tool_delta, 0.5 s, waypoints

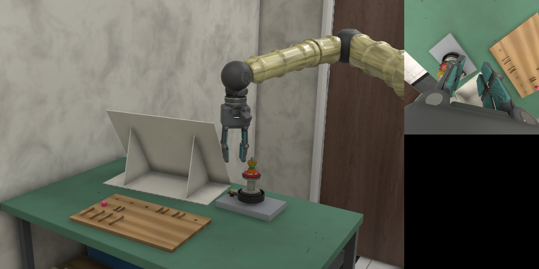R 96 417 1295, 0 100 -2, -100 -1 -7, 37. Base. Camera 614, 0 27 96, 100 0 0

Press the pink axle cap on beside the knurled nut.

R545617534500500518489 B500500500
